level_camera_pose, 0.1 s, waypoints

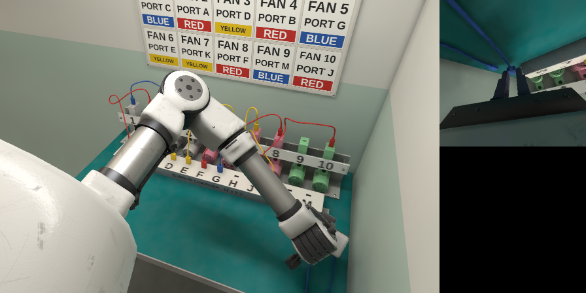R 256 650 435, 39 70 60, -79 -7 61, 16. Base. Camera 691, -1 65 76, 100 1 0
R564662359539570560421493561016 B500500500

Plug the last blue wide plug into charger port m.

R559654361537570561454456577000
